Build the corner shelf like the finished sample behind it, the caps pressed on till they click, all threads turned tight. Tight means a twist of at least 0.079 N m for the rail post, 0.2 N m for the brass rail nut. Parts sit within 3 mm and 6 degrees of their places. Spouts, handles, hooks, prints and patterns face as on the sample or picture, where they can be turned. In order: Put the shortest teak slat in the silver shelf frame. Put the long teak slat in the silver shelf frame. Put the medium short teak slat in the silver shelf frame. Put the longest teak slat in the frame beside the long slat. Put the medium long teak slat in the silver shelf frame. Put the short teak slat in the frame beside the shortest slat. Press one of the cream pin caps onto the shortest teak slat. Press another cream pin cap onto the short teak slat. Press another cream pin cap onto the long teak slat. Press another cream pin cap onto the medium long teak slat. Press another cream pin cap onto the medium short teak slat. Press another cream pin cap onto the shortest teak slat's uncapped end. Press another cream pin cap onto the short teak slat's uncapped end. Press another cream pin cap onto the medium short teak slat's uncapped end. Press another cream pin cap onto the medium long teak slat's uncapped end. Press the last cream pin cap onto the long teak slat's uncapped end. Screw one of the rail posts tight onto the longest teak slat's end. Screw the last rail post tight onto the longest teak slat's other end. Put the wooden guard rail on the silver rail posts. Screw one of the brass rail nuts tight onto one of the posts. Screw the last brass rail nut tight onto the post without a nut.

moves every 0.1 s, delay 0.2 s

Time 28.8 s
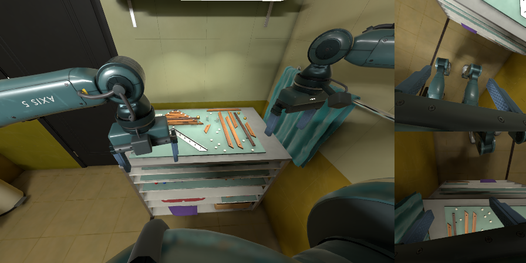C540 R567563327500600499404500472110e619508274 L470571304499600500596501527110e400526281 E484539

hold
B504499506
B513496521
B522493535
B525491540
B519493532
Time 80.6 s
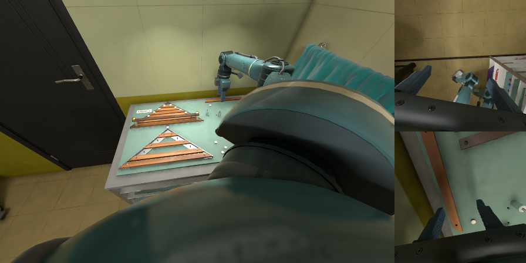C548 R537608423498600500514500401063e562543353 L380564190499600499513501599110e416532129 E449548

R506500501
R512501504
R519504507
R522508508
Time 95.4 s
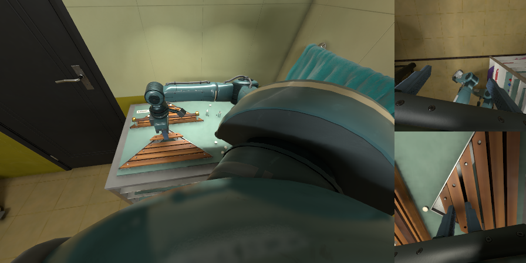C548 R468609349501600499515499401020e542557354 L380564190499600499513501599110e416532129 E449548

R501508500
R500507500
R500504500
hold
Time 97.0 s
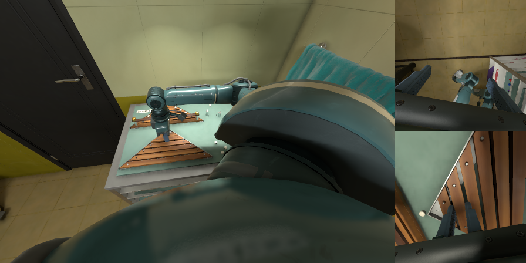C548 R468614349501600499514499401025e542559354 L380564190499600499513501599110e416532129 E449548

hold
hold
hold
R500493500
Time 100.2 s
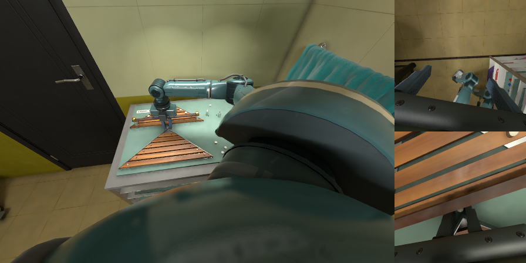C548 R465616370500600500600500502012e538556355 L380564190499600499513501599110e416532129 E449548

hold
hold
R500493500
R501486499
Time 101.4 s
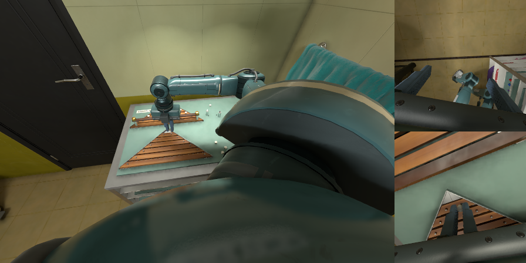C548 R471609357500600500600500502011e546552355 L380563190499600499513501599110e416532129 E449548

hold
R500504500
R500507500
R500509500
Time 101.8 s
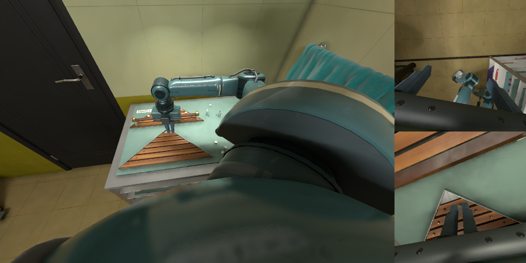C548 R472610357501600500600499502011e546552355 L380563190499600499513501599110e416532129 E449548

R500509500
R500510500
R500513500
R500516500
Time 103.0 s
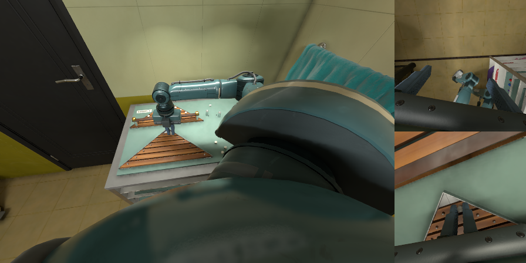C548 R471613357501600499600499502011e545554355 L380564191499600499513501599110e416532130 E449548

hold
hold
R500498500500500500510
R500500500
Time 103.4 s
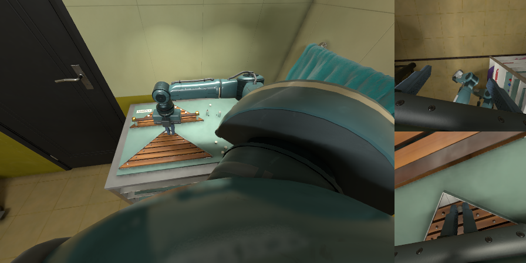C548 R472613357501600499600499502011e546554355 L380563190499600499513501599110e416532129 E449548

hold
R500501500
hold
hold
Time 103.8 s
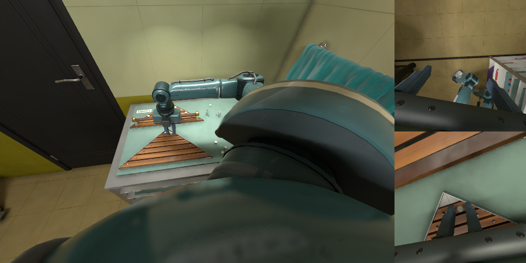C548 R472613357501600499600499502021e546554355 L380563190499600499513501599110e416532129 E449548

R500493500
R500483500500500500507
R504471504500501500500
R510464511500502500500
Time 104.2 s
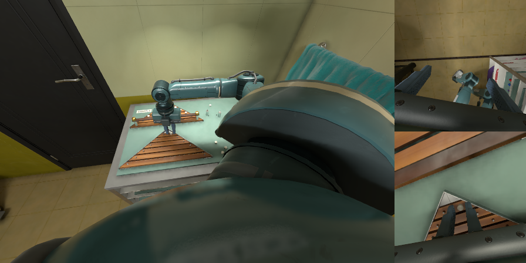C548 R472609357501600499600499502024e546552355 L380563190499600499513501599110e416532129 E449548

R520472523500504500500
R529484533500507500500
R533494538500509500500
R533499539500510500500
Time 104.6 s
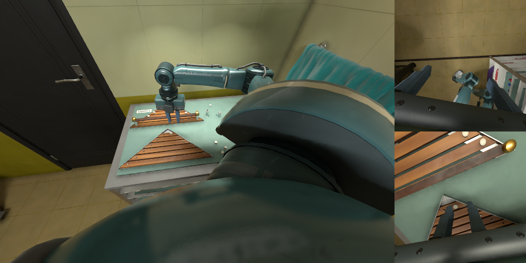C548 R480597366500600499600500495028e553546355 L380563190499600499513501599110e416532129 E449548

R534500539500511500500
R534500539500512500500
R534500539500512500500
R533500539501512500500
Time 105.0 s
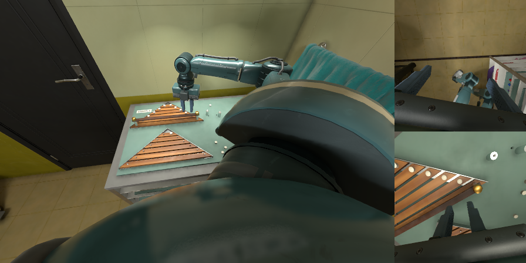C548 R495597383499600499598500478028e563542352 L380563190499600499513501599110e416532129 E449548

R534500539501512500500
R534501539500511499500
R533504539500510499500e498497501
R531508537501508500500
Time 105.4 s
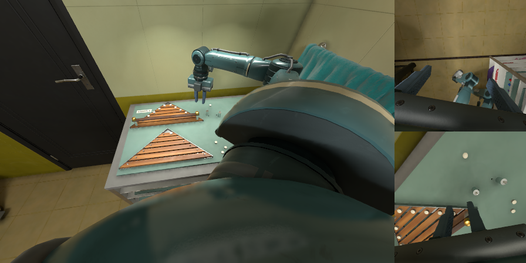C548 R510597401499600499592501461028e566541351 L380563190499600499513501599110e416532129 E449548

R526517530501506500500
R519525521500504500500
R510523512
R503516504
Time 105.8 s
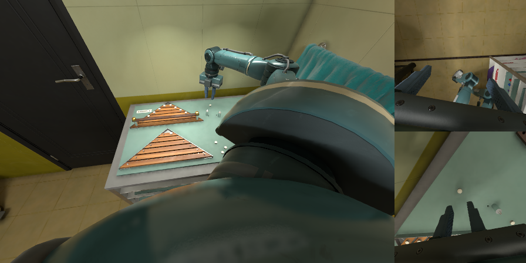C548 R522604414498600499588501452028e563542352 L380564190499600499513501599110e416532129 E449548

R500508501
hold
hold
hold
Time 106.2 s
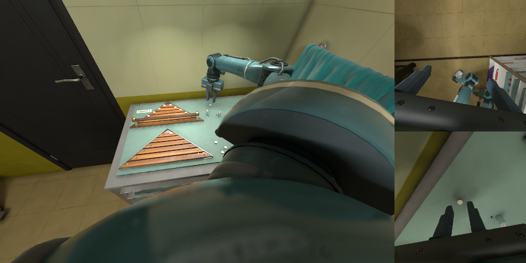C548 R523608416498600500588501452028e562544353 L380563190499600499513501599110e416532129 E449548

R500505500
R500511500
R500515499
R500516500
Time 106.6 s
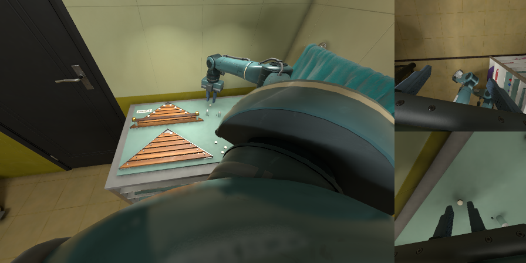C548 R523610416499600500588501452028e561545353 L380564190499600499513501599110e416532129 E449548

R500513500
R500508500
R500503500
hold
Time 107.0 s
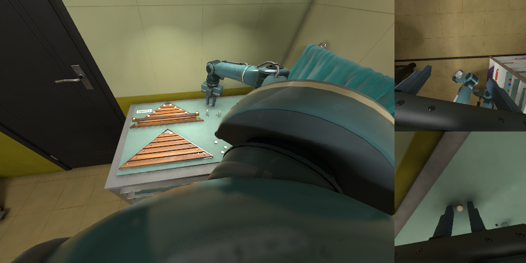C548 R522616416499600500588501452028e560547353 L380563190499600499513501599110e416532129 E449548

R499500500500500500472
hold
hold
hold
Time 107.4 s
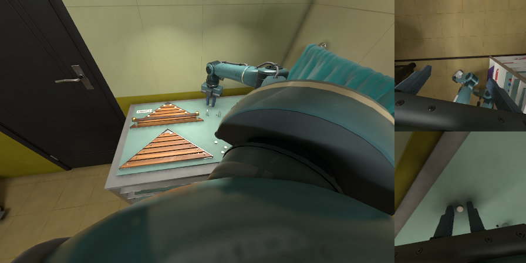C548 R522616416499600500588501452017e560547353 L380564190499600499513501599110e416532129 E449548

hold
hold
hold
hold
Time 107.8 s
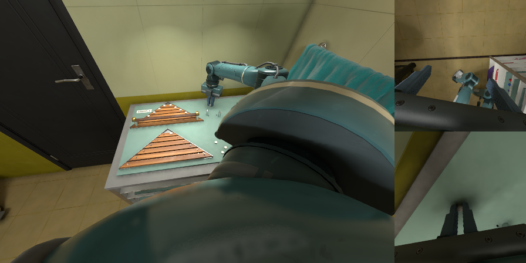C548 R522616416499600500588501452011e560547353 L380563190499600499513501599110e416532129 E449548

R500492500
R500482500
R498468497
R495458491
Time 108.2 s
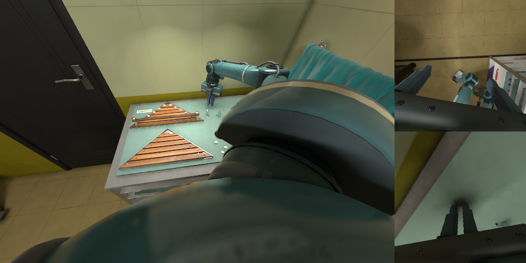C548 R522612416499600500588501452011e561545352 L380563190499600499513501599110e416532129 E449548

R486462479
R478473466
R473485459
R471494456
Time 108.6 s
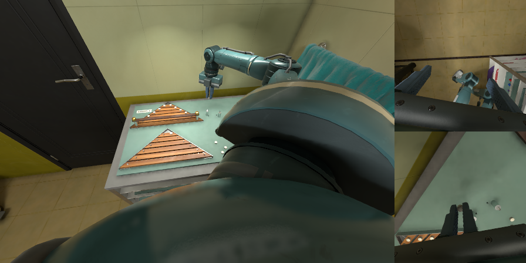C548 R516597406499600500588501452011e567540351 L380564190499600499513501599110e416532129 E449548

R470499455
R470501455
R469501454
R469501454e492501504
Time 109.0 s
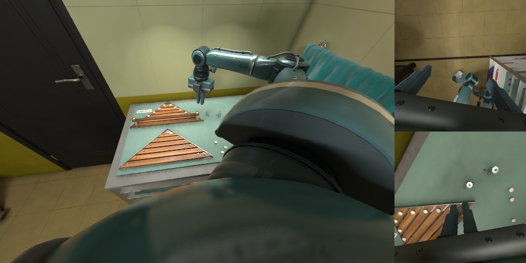C548 R504595387499600500588500452011e569540350 L380563190499600499513501599110e416532129 E449548

R470501455e488504505
R470501456e483510506
R471507456e478511507
R472513458
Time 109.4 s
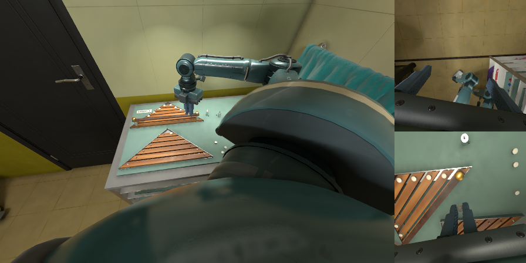C548 R490596367500600500588500452011e563542352 L380564190499600499513501599110e416532129 E449548

R477521466
R484529476
R492526487
R497518495
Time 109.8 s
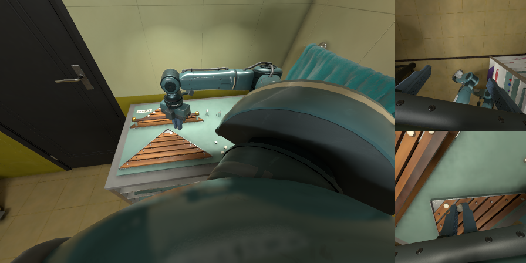C548 R480604352500600500588499452011e554548354 L380563190499600499513501599110e416532129 E449548

R499509499
hold
hold
R500503501
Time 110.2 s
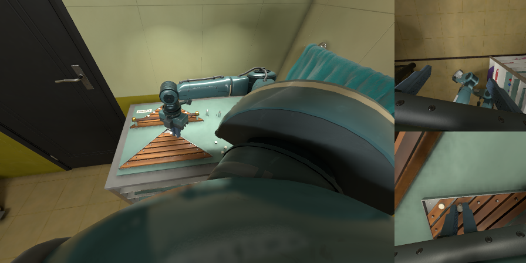C548 R479609351500600499588499452011e553550354 L380563190499600499513501599110e416532129 E449548

R500506501
R500508500
R501508500
R501510500
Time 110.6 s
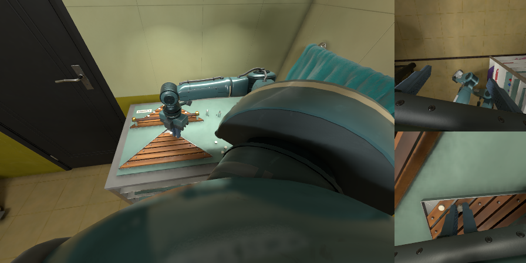C548 R479612351500600499588500452011e553551354 L380563190499600499513501599110e416532129 E449548

R500513500
R500515500
R500519500
hold
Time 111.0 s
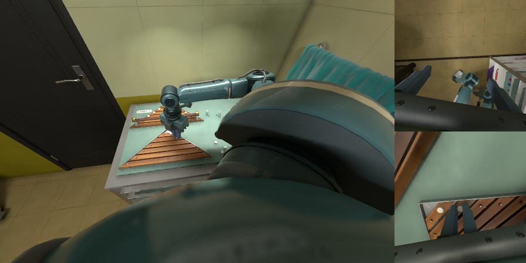C548 R479613351500600500588500452011e553552354 L380564190499600500513500599110e416532130 E449548

hold
hold
R500508500
R500500500
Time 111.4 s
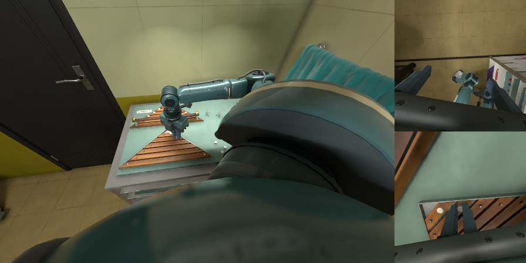C548 R479613352500600500588500452011e553552354 L380564191499600500513500599110e416532130 E449548

R500498500
hold
hold
hold
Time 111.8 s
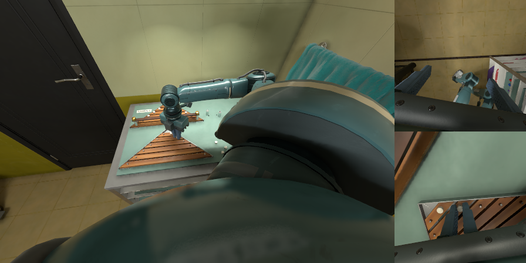C548 R480613351500600499588499452011e553551354 L380563190499600499513501599110e416532129 E449548

R500499500500500500510
hold
R500500500
hold
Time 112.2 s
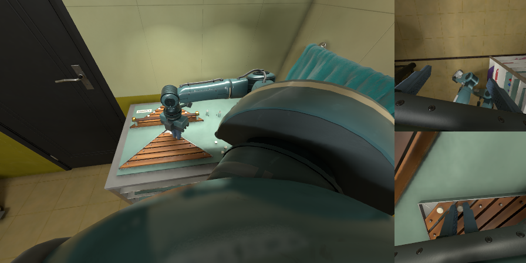C548 R479613351500600499588499452021e553551354 L380563190499600499513501599110e416532129 E449548

hold
hold
R500492500
R504485501500500500507
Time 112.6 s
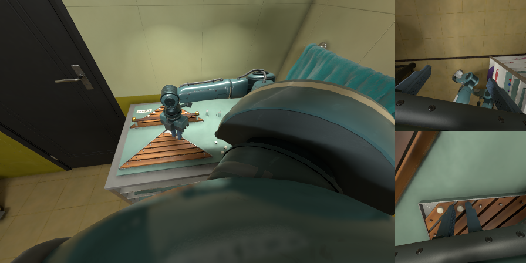C548 R479613351500600499588499452021e553551354 L380563190499600499513501599110e416532129 E449548

R521485507
R538491513
R548496516
R550498518
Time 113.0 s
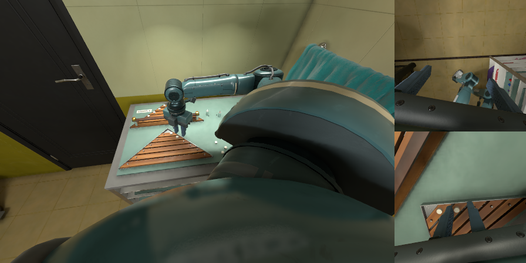C548 R488607354500600499588500452028e563546352 L380563190499600499513501599110e416532129 E449548

R551500518
R551500517
R551500517
R551500518
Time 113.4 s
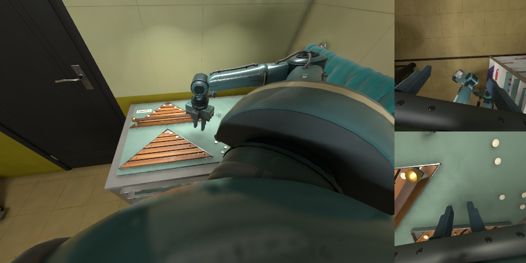C548 R511607361500600499587500451028e580532343 L380563190499600499513501599110e416532129 E449548

R547501517
R541501514e514483483
R529503510e510491488
R517504506
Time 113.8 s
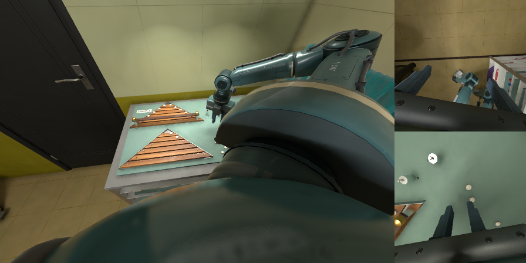C548 R531607368499600499587500451028e589521334 L380563190499600499513501599110e416532129 E449548

R508503503
hold
hold
hold
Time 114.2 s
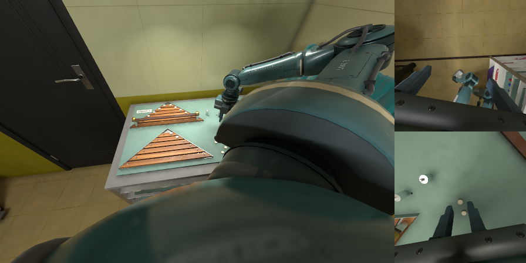C548 R536608370499600499587501451028e591520332 L380563190499600499513501599110e416532129 E449548

hold
hold
R499500499
hold
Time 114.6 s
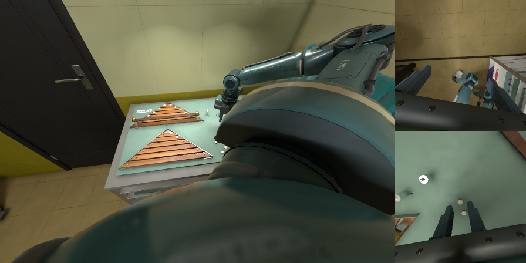C548 R536608370499600499587500451028e591520332 L380563190499600499513501599110e416532129 E449548

hold
hold
R500506500
R500511500
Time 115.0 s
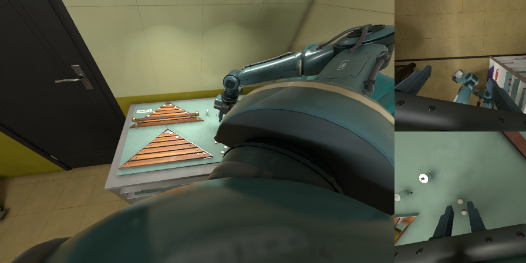C548 R536608370499600499587500451028e591520332 L380563190499600499513501599110e416532129 E449548

R500515500
R500516501
R500513500
R500508500
